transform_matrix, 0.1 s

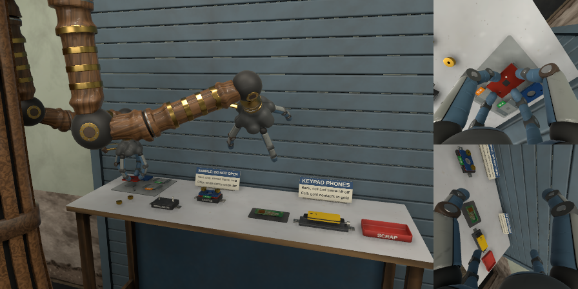R 610 -420 350, 73 34 -59, 64 -63 43, 195, tips 0 -110 179, 109 0 179, 0 109 179, -109 0 179. L 543 255 62, 6 0 -100, -37 93 -2, 67, tips 0 42 177, 29 1 178, 0 -44 178, -30 1 178. Base. Camera -328 -1056 571, 73 65 -23, 66 -75 0
right matrix: 0.228 0.642 0.732 0.610 0.696 -0.633 0.339 -0.420 0.681 0.432 -0.591 0.350; gripper: 0.195; thumb: 0.000 -0.110 0.179; index: 0.109 0.000 0.179; middle: 0.000 0.109 0.179; ring: -0.109 0.000 0.179
left matrix: -0.929 -0.366 0.057 0.543 -0.367 0.930 -0.001 0.255 -0.053 -0.022 -0.998 0.062; gripper: 0.067; thumb: 0.000 0.042 0.177; index: 0.029 0.001 0.178; middle: 0.000 -0.044 0.178; ring: -0.030 0.001 0.178
base: 0.000 0.000 0.000

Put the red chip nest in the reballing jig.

right matrix: 0.227 0.641 0.733 0.610 0.696 -0.633 0.338 -0.420 0.681 0.433 -0.590 0.350
left matrix: -0.911 -0.368 0.184 0.545 -0.376 0.927 -0.008 0.213 -0.168 -0.077 -0.983 0.083; gripper: 0.052; thumb: 0.000 0.039 0.176; index: 0.020 0.000 0.174; middle: 0.000 -0.037 0.176; ring: -0.020 0.000 0.174
